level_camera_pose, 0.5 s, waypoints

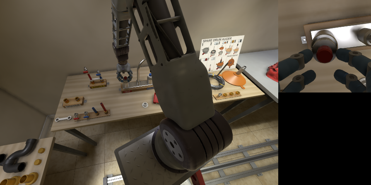R -104 578 554, 0 100 0, 100 0 7, 33, tips 19 -24 146, 18 25 147, -18 22 146, -18 -22 146. Base. Head -28 54. Camera 721, 0 81 59, 100 0 0
R474645389500600500600500507033t500500500i500500500m500500500r500500500 B500500500 E500500

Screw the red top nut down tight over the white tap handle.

R478644392500600500533500594031t500501500i500499500m500501500r500499500
